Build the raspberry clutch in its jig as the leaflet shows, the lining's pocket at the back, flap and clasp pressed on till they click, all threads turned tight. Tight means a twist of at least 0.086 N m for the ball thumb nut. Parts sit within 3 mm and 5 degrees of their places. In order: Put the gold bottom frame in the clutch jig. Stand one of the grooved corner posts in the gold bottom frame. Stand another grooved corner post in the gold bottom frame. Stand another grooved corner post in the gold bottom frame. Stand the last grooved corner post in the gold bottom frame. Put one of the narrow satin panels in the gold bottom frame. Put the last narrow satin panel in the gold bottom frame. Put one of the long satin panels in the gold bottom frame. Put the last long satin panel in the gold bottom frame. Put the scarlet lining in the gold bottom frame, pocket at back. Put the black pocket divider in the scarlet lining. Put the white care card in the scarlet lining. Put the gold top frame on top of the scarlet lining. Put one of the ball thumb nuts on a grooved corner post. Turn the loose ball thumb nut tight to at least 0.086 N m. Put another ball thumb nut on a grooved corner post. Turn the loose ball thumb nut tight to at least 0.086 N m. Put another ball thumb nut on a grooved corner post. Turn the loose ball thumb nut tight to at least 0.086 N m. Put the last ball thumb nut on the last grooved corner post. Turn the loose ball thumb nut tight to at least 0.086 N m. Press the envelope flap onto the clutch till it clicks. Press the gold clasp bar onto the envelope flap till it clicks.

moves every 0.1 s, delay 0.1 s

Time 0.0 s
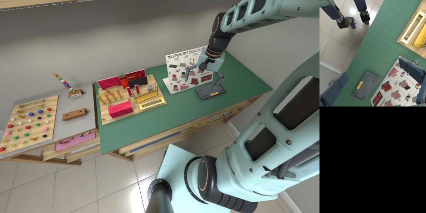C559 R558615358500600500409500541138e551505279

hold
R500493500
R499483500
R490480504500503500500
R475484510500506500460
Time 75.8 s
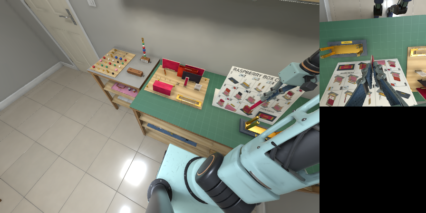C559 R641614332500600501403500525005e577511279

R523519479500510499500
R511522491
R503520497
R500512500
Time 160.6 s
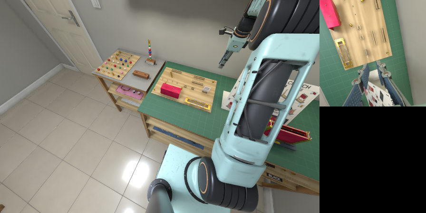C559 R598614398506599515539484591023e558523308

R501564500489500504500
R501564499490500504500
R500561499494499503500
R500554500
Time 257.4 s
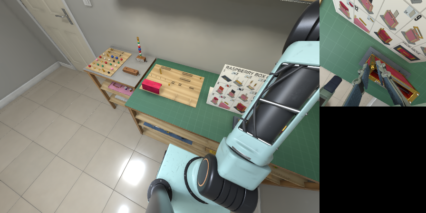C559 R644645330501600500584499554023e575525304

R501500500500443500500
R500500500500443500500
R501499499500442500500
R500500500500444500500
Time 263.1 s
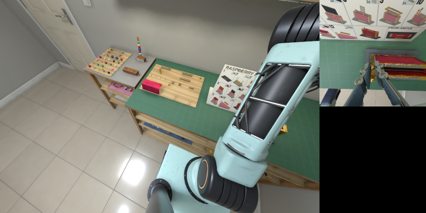C559 R644645330501600500599499484013e572528309

R499500500500525500500
R499500500500525501500
R500500501500525501500
R500500500500525500500
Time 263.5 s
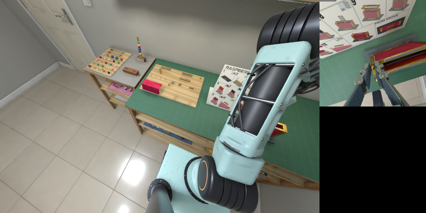C559 R644645330501600500583499445013e569532313

R500500500500525500500
R500500500500519500500
R500500500500512500500
R499500500500509500500
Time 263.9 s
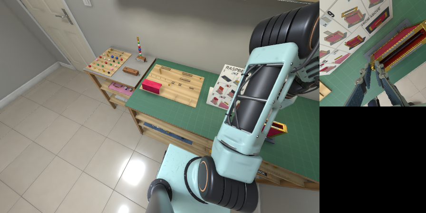C559 R644645330501600500564499423014e568533315

R499500500500509500500
R499500500500509500500
R500500501500508500500
R500500501500505500500
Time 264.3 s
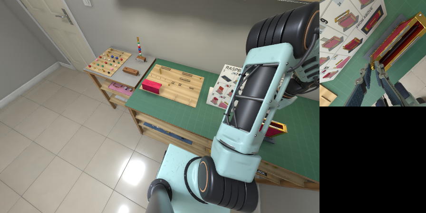C559 R644645330501600500553499415014e567534316

hold
hold
R500500500501500500510
hold
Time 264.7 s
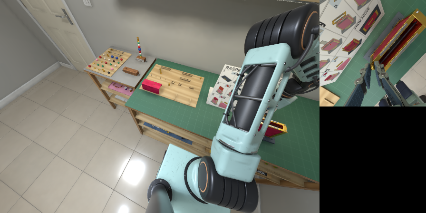C559 R644645330501600500549499413013e567534316

hold
hold
R500499500
R500491500
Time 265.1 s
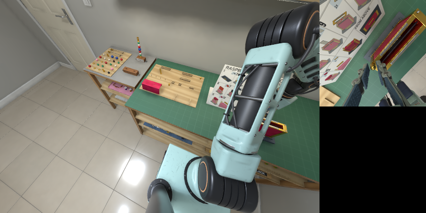C559 R644645330501600500549500413024e567534316

R498480501499499500500
R491471506499493500500
R482469513500484500500
R469482521500470500500
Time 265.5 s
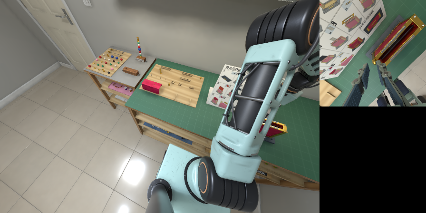C559 R642636332501600500556499417024e564530314

R459498528500457500500
R454508534499451500500
R453511534499451500500
R452511535500451500500
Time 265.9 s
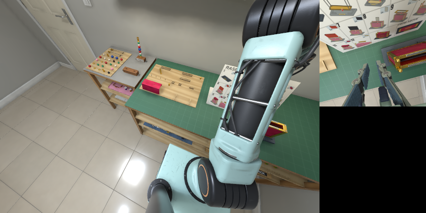C559 R624635345501600500594499467024e555524309

R452511534500451501500
R451511535500450501500
R452511535500451500500
R451511535500450500500e488505505
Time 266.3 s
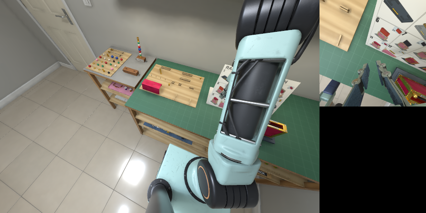C559 R603640360501600500592499539024e549522308

R452511534500451500500e489507507
R452512534500451501500e492508508
R453511535500451501500
R454511535501451501500
